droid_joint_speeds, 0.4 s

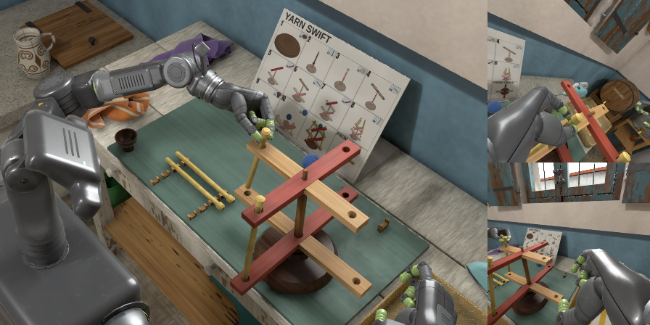R joints 66 108 -49 106 154 -51 -13, 384 -387 325, 13 70 -71, 94 14 31, 33, tips 15 13 110, 15 80 110, 7 43 74, -10 40 66, -21 39 60. L joints 84 43 -62 99 113 -44 53, 499 9 317, -35 -87 -34, -93 35 7, 0, tips 15 -36 124, 16 -58 126, 7 -45 63, -10 -43 56, -22 -42 51. Torso joints 237. Base. Camera -108 -576 1119, 48 50 -72, 73 -69 0

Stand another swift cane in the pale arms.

[0.00, 0.00, 0.00, 0.00, 0.00, 0.00, 0.00, 0.65, 0.000, 0.000, 0.000, 0.000, 0.000, 0.000, 0.000, 0.000, 0.000, 0.000, 0.000, 0.000, 0.000, 0.000, 0.000, -0.15, 0.03, 0.04, 0.02, 0.04, 0.06, -0.11, 1.00, 0.000, 0.000, 0.000, 0.000, 0.000, 0.000, 0.000, 0.000, 0.000, 0.000, 0.000, 0.000, 0.000, 0.000, 0.000, 0.000, 0.000, 0.000, 0.000]
